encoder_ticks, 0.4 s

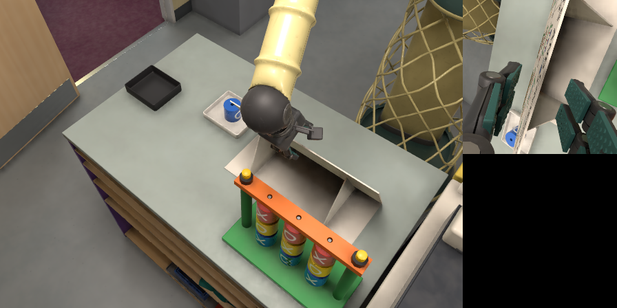R joints 114 12 18 60 -15 -86 -72, 861 -228 296, -48 10 -87, 86 -15 -49, 50. Torso joints 820. Camera 1402 -37 1045, -48 -32 -82, -52 85 -3
3344,2182,2257,2727,1879,1071,1224,50,820

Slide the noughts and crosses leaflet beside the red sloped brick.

3340,2188,2253,2776,1876,1120,1231,50,820
